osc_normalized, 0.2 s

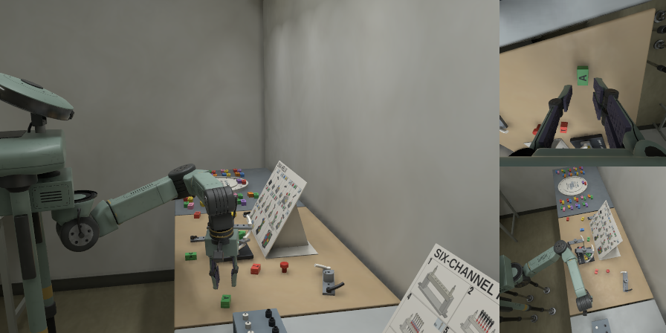R 594 -293 928, 9 19 -98, -90 44 0, 36. Base. Camera 252 -1384 1478, 35 91 -20, 93 -37 -2

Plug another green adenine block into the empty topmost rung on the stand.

[0.002, 0.003, -0.057, 0.000, 0.000, 0.000, 0.40, 0.000, 0.000, 0.000]
